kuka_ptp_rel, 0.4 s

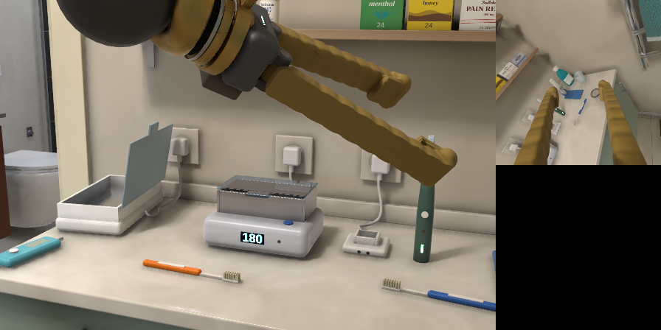R joints 0 11 125 -15 -23 -136, 924 37 306, 91 11 -40, -12 -86 -50, 100. Camera 582 -463 399, 31 92 -23, 95 -31 1

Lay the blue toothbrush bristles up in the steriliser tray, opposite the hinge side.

PTP_REL {A1 -3.60, A2 5.30, A3 -9.45, A4 -4.78, A5 18.62, A6 8.30}
GRIP(58.2)
